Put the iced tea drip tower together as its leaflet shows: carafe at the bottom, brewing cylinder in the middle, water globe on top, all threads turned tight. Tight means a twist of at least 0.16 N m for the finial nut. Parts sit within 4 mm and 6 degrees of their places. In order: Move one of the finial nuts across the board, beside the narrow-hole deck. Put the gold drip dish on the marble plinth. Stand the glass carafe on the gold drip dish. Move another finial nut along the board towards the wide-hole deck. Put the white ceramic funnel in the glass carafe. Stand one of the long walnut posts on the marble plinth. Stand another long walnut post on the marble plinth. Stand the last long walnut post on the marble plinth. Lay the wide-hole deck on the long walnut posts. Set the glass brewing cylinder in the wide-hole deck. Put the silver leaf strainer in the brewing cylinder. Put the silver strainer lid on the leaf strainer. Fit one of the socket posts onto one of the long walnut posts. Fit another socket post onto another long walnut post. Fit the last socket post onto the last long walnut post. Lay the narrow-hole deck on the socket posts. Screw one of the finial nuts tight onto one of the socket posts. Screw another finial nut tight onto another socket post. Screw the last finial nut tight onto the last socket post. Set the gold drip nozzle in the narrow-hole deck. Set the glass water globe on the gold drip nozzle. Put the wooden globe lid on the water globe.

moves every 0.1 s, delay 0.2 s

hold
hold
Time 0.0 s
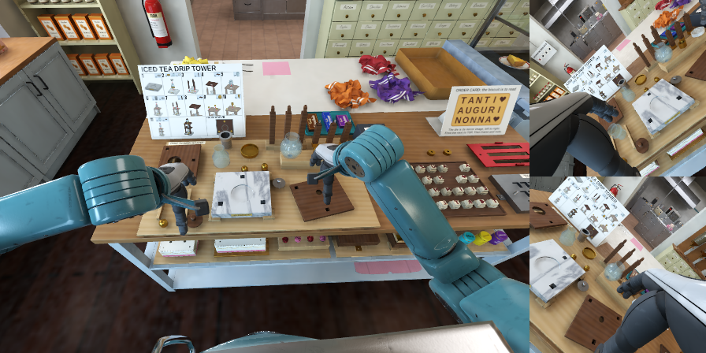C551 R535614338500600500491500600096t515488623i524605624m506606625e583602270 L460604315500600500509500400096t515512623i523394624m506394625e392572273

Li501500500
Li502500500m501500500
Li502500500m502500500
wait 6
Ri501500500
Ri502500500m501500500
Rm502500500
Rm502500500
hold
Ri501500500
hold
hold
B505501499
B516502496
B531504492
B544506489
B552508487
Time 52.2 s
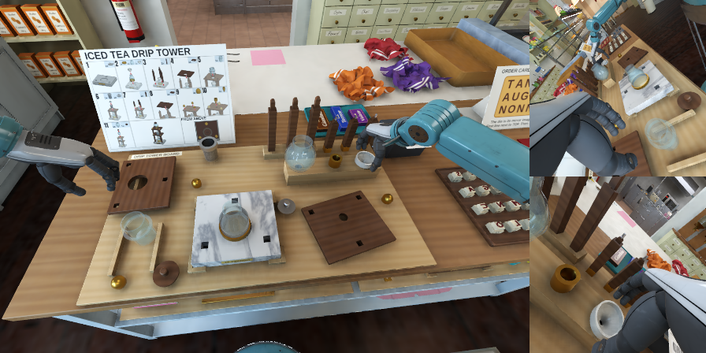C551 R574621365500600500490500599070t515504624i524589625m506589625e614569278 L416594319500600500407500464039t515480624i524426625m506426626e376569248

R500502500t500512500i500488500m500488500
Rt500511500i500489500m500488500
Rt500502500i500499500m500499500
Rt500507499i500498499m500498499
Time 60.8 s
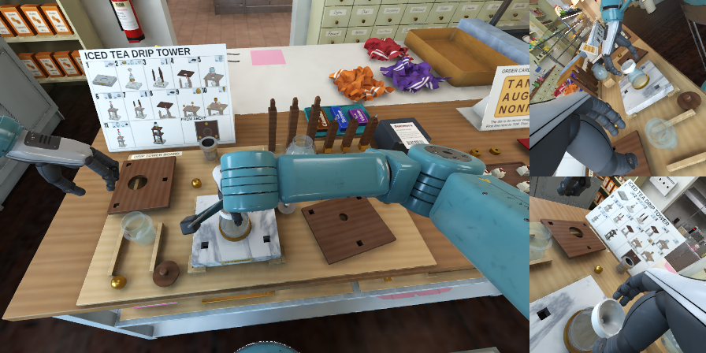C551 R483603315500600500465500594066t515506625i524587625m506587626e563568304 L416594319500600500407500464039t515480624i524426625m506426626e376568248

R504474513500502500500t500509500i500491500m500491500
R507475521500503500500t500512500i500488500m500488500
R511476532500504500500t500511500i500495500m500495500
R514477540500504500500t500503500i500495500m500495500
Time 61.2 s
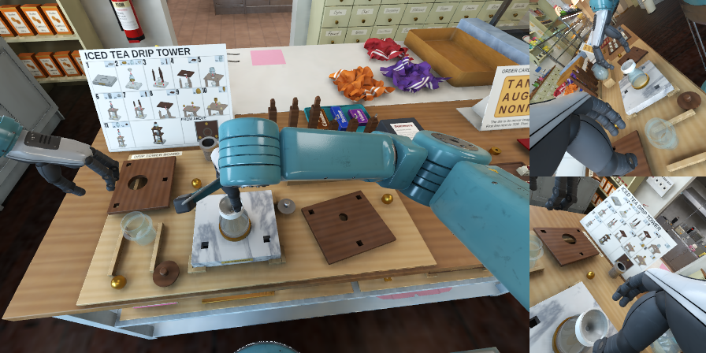C551 R484593320500600500466500594055t515511625i524581625m506581626e564563306 L416594319500600500407500464039t515480624i524426625m506426626e376569248

R516478547500505500500t500503500e511480505
R517479552500506500500m500497500
R519481556500507500500t500509498i499495499m500495498
R520483556500507500500t500502500i500499500m500498500
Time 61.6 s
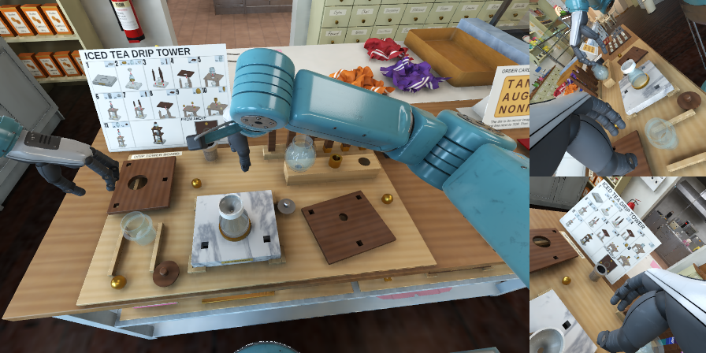C551 R492582340500600499474501597040t515519625i524574625m506574626e568555308 L416594319500600500407500464039t515480624i524426625m506426626e376568248

R519485555501506500500t500499500i500501500m500501500
R518488554501506500500
R516492550501505500500
R515497544501504500500
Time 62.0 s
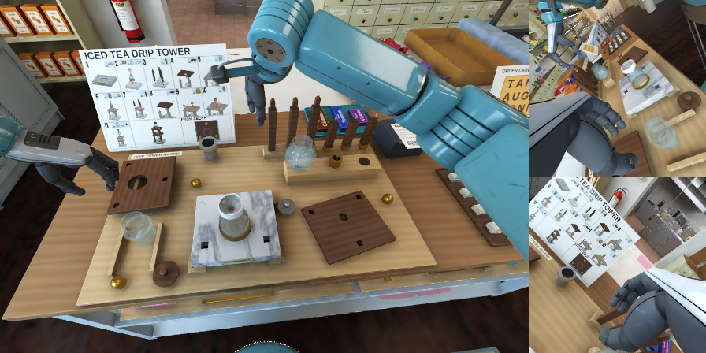C551 R499576361500600499482501598037t515521624i524573625m506573625e566549309 L416594319500600500407500464039t515480624i524426625m506426626e376568248

R512502536502503500500
R509508528502503500500e492495501
R505515519501502500500
R504522511501502500500
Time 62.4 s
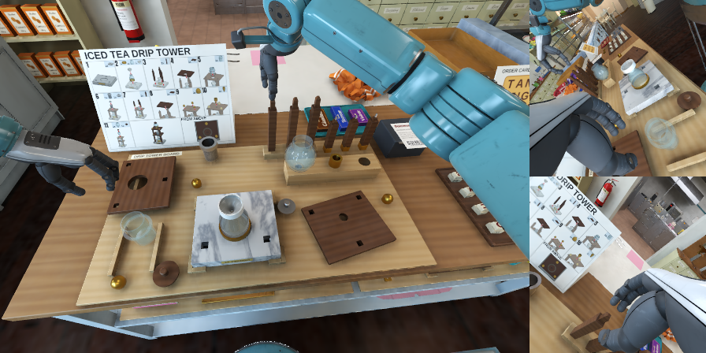C551 R505575379500600499488501599039t515520624i524574625m506574625e562545309 L416594319500600500407500464039t515480624i524426625m506426626e376568248

R502531505
R501534502
R500529500
R499520500
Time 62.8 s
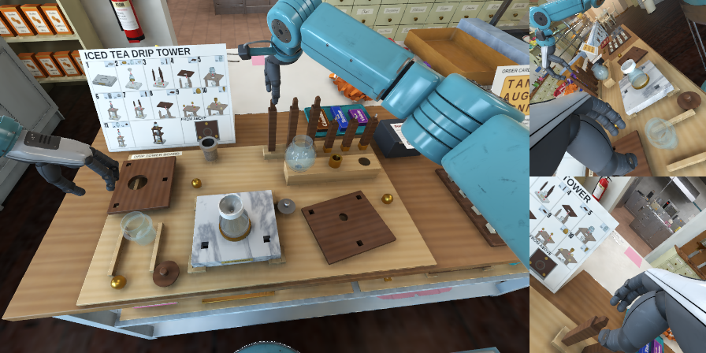C551 R506585383500600500490500600039t515520624i524574625m506574625e561551309 L416594319500600500407500464039t515480624i524426625m506426626e376568248

R499510499
hold
R500500500
hold
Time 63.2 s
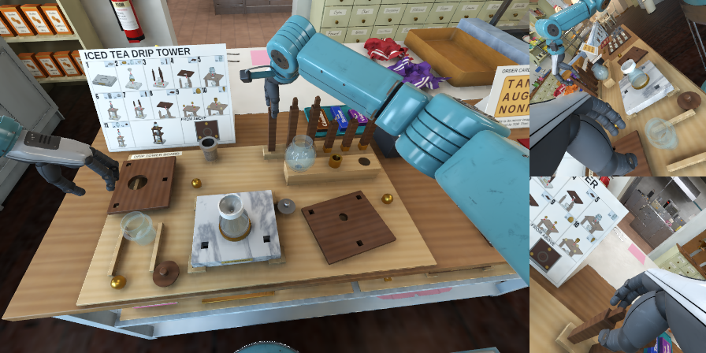C551 R506592383500600500490500600039t515520624i524574625m506574625e561554308 L416594319500600500407500464039t515480624i524426625m506426626e376568248

R500501500
R500504500500499500500
R500508499
R501512499500499500500
R500514500
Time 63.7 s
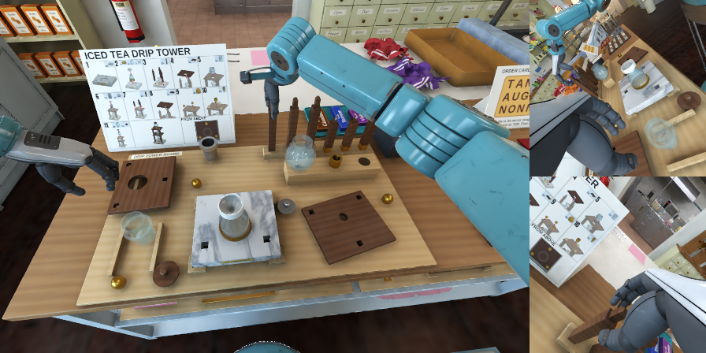C551 R506594383500600500490500599039t515520624i524574625m506574625e562554308 L416594319500600500407500464039t515480624i524426625m506426626e376568248

R500512500
R500509500t500503500i500497500m500497500
R500505500t500509500i500492500m500491500
R500503500t500512500i500489500m500488500
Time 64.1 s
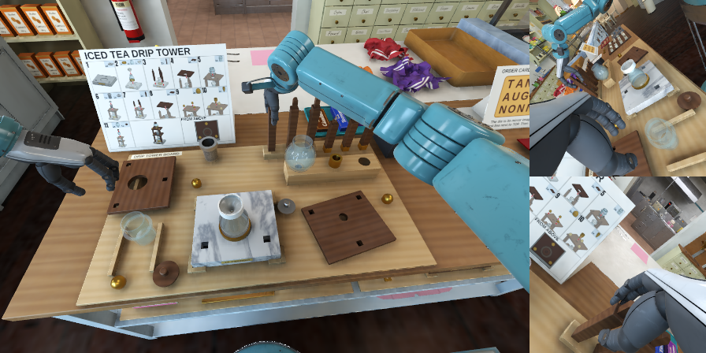C551 R506599383500600500489500599038t515520624i524574625m506574625e562557307 L416594319500600500407500464039t515480624i524426625m506426626e376568248

Rt500511500i500488500m500488500
Rt500502500i500499500m500499500
Rt501510497i499497499m500497498
Rt502520493i498493497m499492496
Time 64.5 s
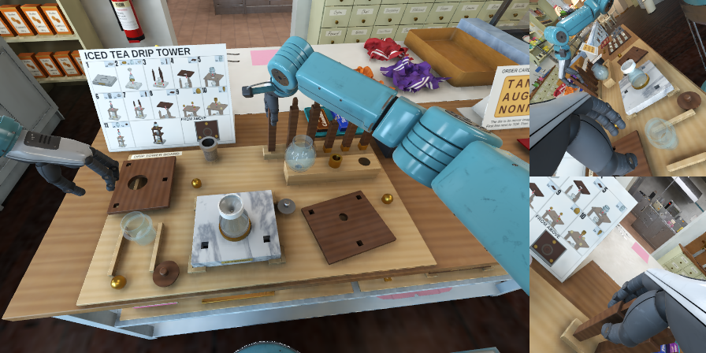C551 R506600383500600500489500599019t515529625i524563626m507563626e562557307 L416594319500600500407500464039t515480624i524426625m506426626e376568248

Rt502524491i498489496m499489495
Rt502522492i498488496m499489495
R500498500t502523491i498486495m499487494
R500493500i499486496
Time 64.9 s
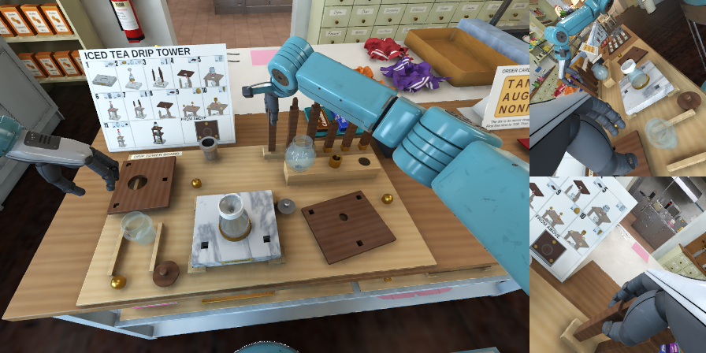C551 R506600383500600500489500599016t515532624i523564625m506563625e562557307 L416594319500600500407500464039t515480624i524426625m506426626e376568248

R500487500m500487495
R500484500
R500482499500499500500
R498478496500496500500
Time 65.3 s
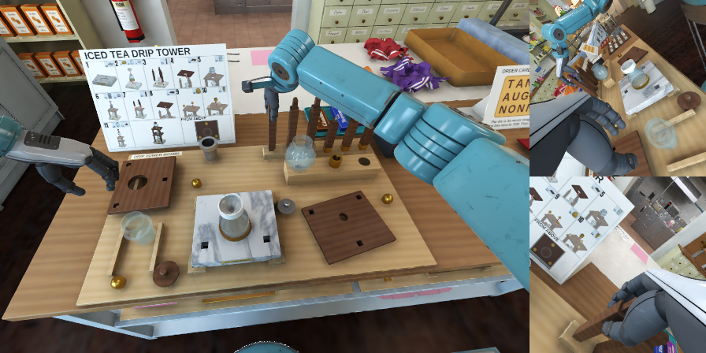C551 R506596383500600500489500599016t515532624i524563625m507563625e562556308 L416594319500600500407500464039t515480624i524426625m506426626e376568248

R495473491499493500500e506486502
R491471483499491500500e508487502
R487471474500488500500e511490501
R482473463500483500500
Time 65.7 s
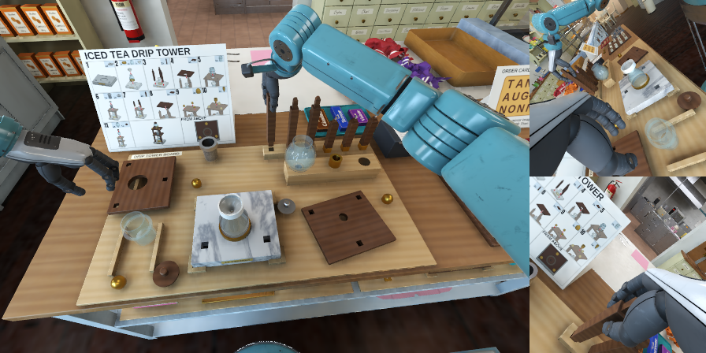C551 R504585379500600500480500598016t515532624i524563625m507563625e564551309 L416594319500600500407500464039t515480624i524426625m506426626e376568248

R477472455500479500500
R474474449499476500500
R473476446499474500500
R473478445499473500500
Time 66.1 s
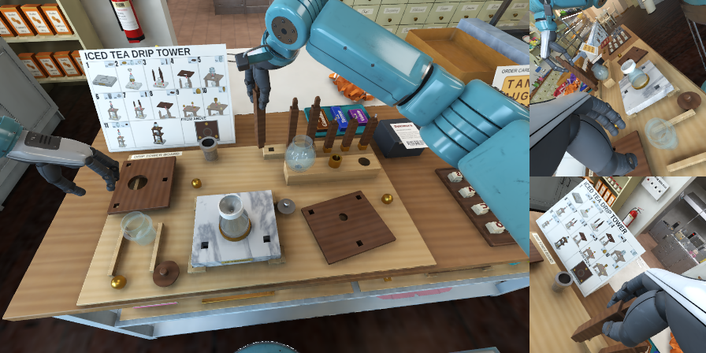C551 R495573361500600500453500588016t515532624i525563625m507563625e569549309 L416594319500600500407500464039t515480624i524426625m506426626e376569248

R472479444499472500500e497493501
R472480445499472500500
R473481447499473500500
R476485452499476500500
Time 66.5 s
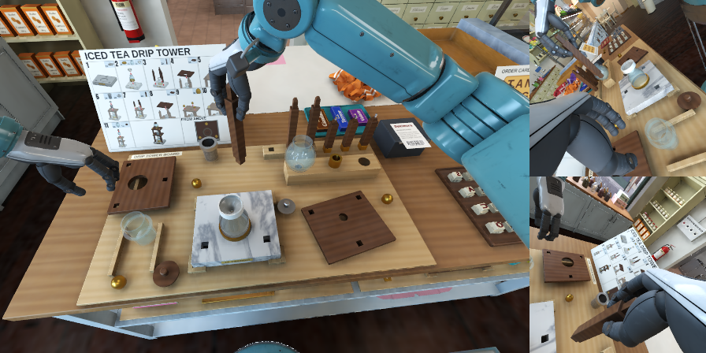C551 R482563335500600500419500558016t515532624i525563625m507563625e567546309 L416594319500600500407500464039t515480624i524426625m506426626e376569248

R479490458499479500500
R481496464499482500500
R483502468499485500500
R486509472499487500500
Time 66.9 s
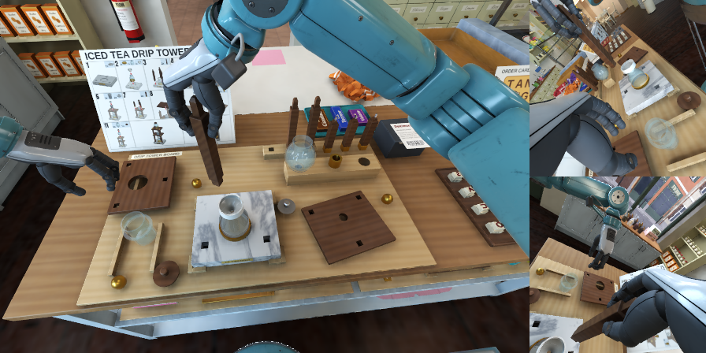C551 R474560319501600500406500535016t515532624i525563625m507563625e561545310 L416594319500600500407500464039t515480624i524426625m506426626e376569248

R488515476499487501500
R490520480500487501500
R492525483500488500500
R493531487500488500500
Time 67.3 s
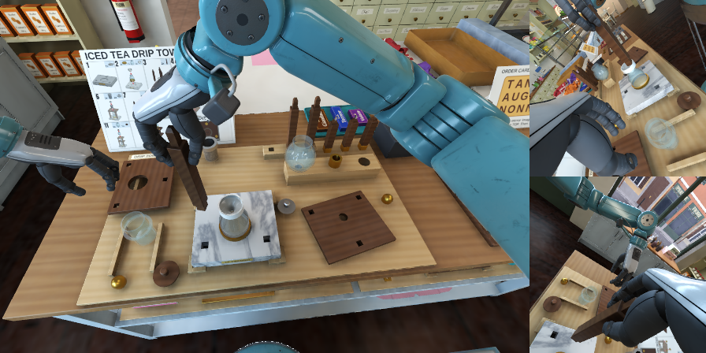C551 R468567307500600500401500514016t515532624i525563625m507563625e557550309 L416594319500600500407500464039t515480624i524426625m506426626e376569248

R495536491500488500500
R498541495500487500500
R499541497500488500500
R500533499499492500500
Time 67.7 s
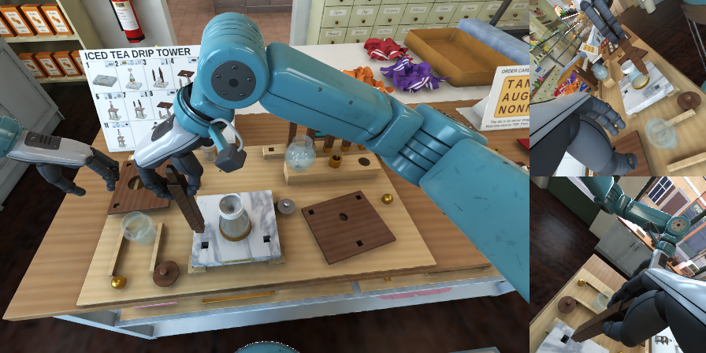C551 R467581304500600500400500497016t515532624i525563625m507563625e557559307 L416594319500600500407500464039t515480624i524426625m506426626e376569248

R500522500
R500510500500499500500
hold
R500500500
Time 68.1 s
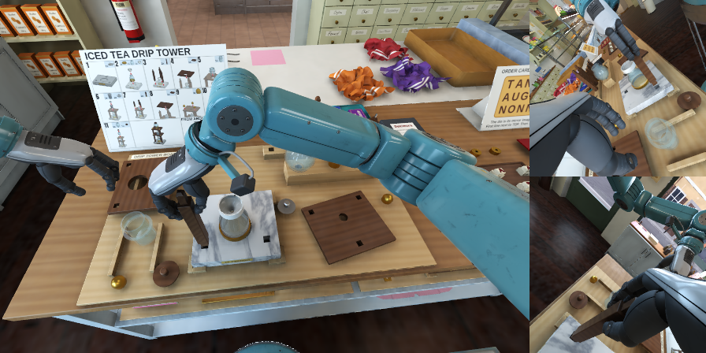C551 R467591304500600499401500490016t515532624i525563625m507563625e558565305 L416594319500600500407500464039t515480624i524426625m506426626e376569248

hold
Rt504524491i497487495
R499502500500500501500
R498503500
R499504500500500501500
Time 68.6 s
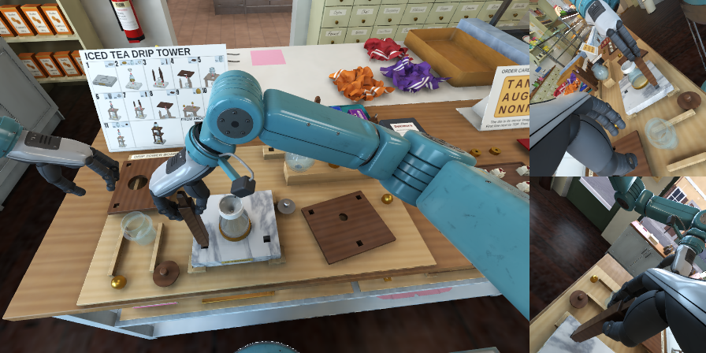C551 R466592304500600500401500490016t516531624i524563625m507563625e558565305 L416594319500600500407500464039t515480624i524426625m506426626e376569248

R500505500
R500504500
R500503500
R500503500
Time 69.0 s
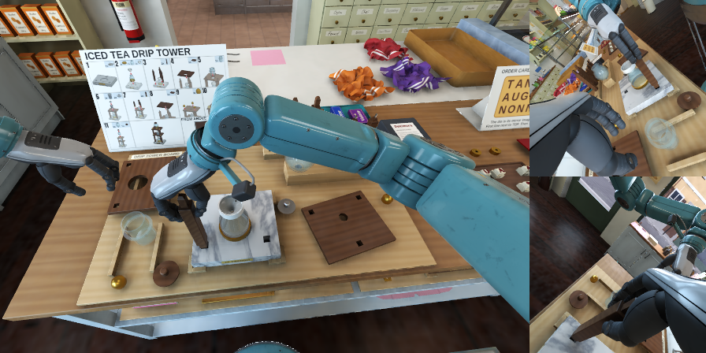C551 R466593304499600500401499490016t516531624i523563625m507562625e558567304 L416594319500600500407500464039t515480624i524426625m506426626e376569248

R500503500
R500503500
R500504500
R500505500
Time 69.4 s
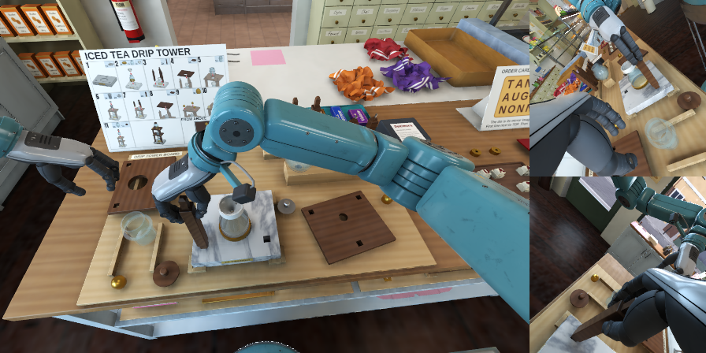C551 R466595304499600500401499490016t516531624i523563625m507562625e559567304 L416594319500600500407500464039t515480624i524426625m506426626e376569248

R500506500t502524491m499489495
R500506500
R500505500
R500505500
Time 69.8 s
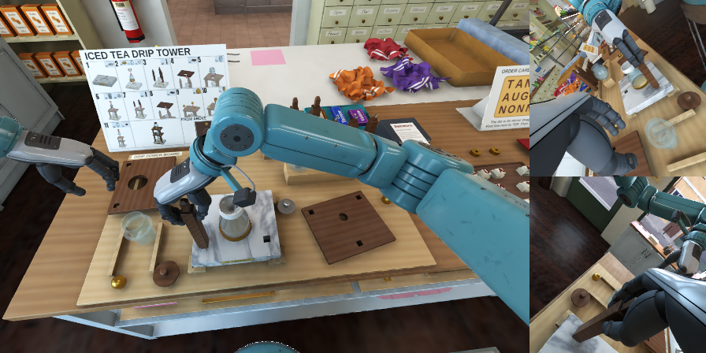C551 R466597304499600500401499490016t516531624i523563625m506562625e559569303 L416594319500600500407500464039t515480624i524426625m506426626e376569248

R500505500
R500504500
R500502500
R500502500
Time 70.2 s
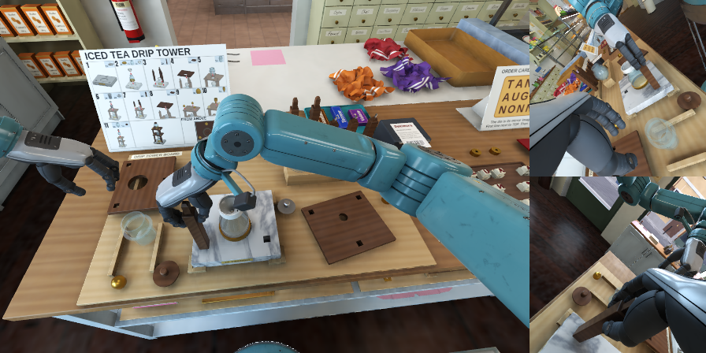C551 R466599304499600500401499490016t516531624i523563625m506562625e559570303 L416594319500600500407500464039t515480624i524426625m506426626e376569248

R500502500
R500502500
R500503500
hold
R500500500
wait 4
Rt501524491
Rt501519493i499490496m500491496
Rt500507498i500496499m500496499
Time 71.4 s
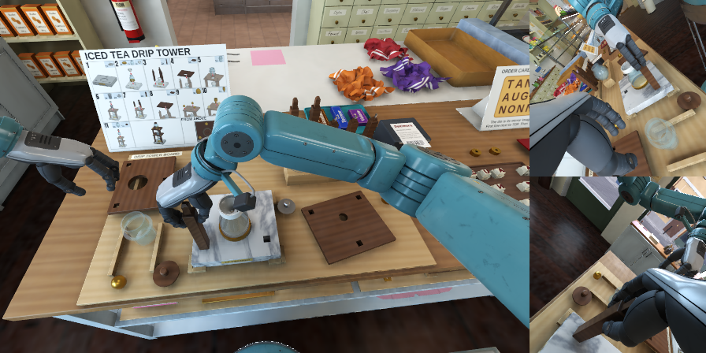C551 R466599304499600500401499490016t515531624i523563625m506562625e559570303 L416594319500600500407500464039t515480624i524426625m506426626e376569248

Rt501500500i500501500m499500500
Rt500499500m500501500
Rt500499500i499502500m500502500
Rt500498500i500502500m500502500
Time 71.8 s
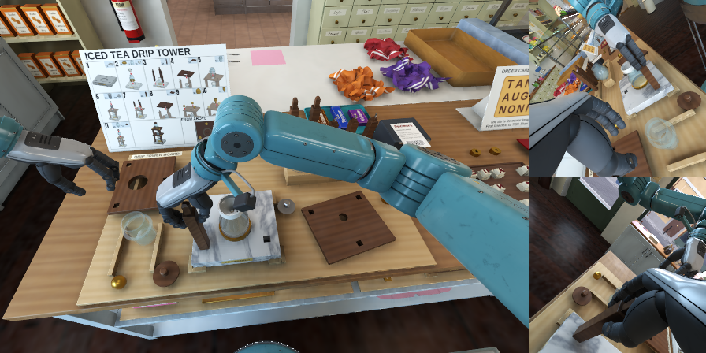C551 R466599304499600500401499490020t515529624i524564625m506564625e559570303 L416594319500600500407500464039t515480624i524426625m506426626e376569248

Rt500495500i500505500m500505500
Rt500493500i500507500m500507500
Ri500505500
hold
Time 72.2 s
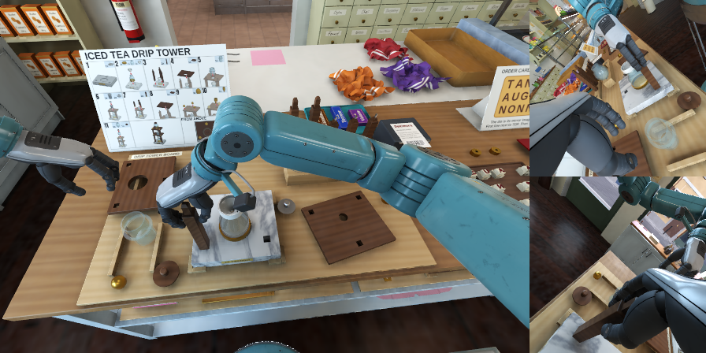C551 R466599304499600500401499490027t515526624i523568625m506568625e559570303 L416594319500600500407500464039t515480624i524426625m506426626e376569248

hold
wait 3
R500499500
R500493500
R500485500
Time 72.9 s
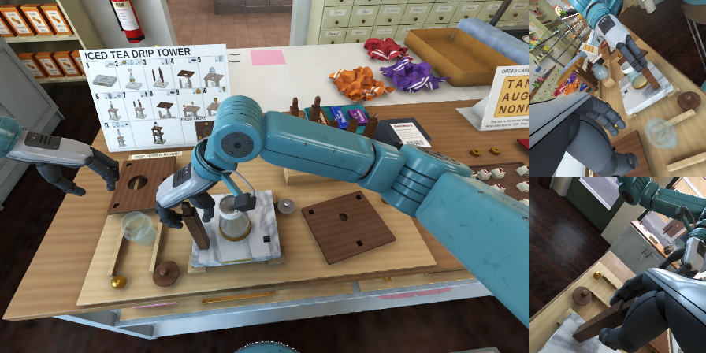C551 R466599304499600500401499490035t515522624i523572625m506572625e559570303 L416594319500600500407500464039t515480624i524426625m506426626e376569248

R500474500
R500464500
R500460500
R501461502500502500500t500498500i500502500m500502500
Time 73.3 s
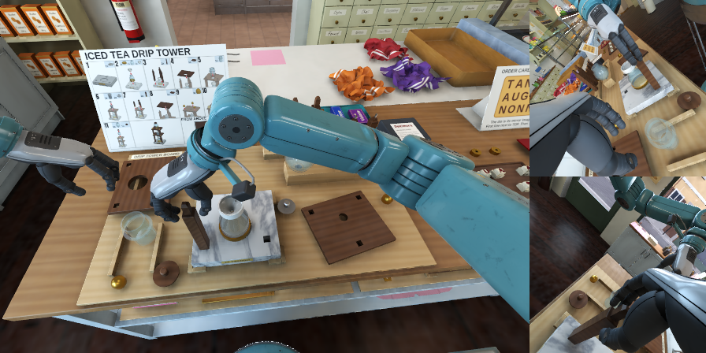C551 R466589304499600500401499490035t515522624i523572625m506572625e558565305 L416594319500600500407500464039t515480624i524426625m506426626e376569248

R504468507500505500500
R508476512500508500500
R514482520500511500500
R519485528500513500500
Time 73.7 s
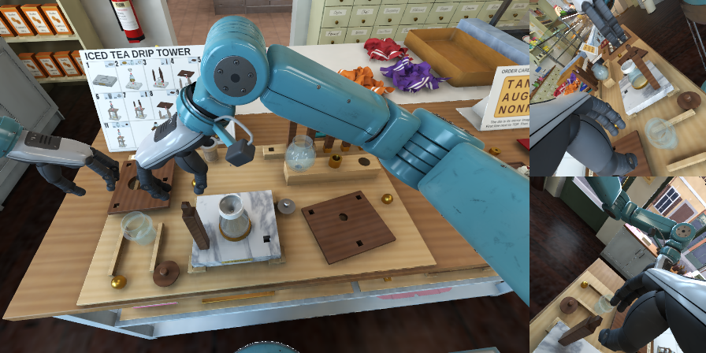C551 R468574308499600500400499498038t515520624i523574625m506574625e557557307 L416594319500600500407500464039t515480624i524426625m506426626e376569248

R524488536500517500500
R529492543500521499500
R533495548500525499500
R534498550500528500500
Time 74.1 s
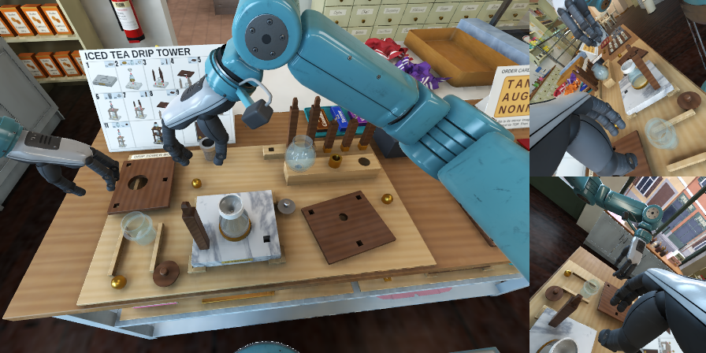C551 R478570321499600500402499521039t515520624i523574625m506574625e566553308 L416594319500600500407500464039t515480624i524426625m506426626e376569248

R535500552500530500500
R535500552500531500500
R535500552500531499500
R535500552501530499500e509490500
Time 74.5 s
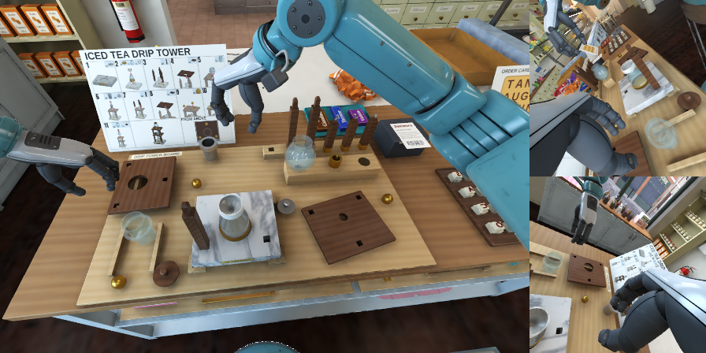C551 R493569343499600500420499561039t515520624i523574625m506574625e574552307 L416594319500600500407500464039t515480624i524426625m506426626e376569248

R535501552501529499500
R535503552501529500500
R532506548501526500500
R528508542501521499500
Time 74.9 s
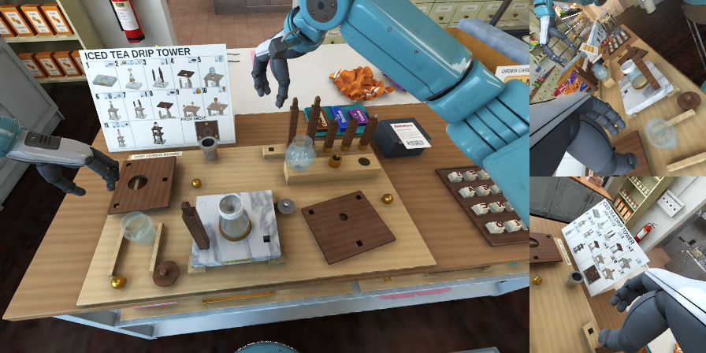C551 R508569365499600500454500589039t515520624i523574625m506574625e577548307 L416594319500600500407500464039t515480624i524426625m506426626e376569248

R523512535500517499500
R518516528500514500500
R512520520501511500500
R507524513501508499500
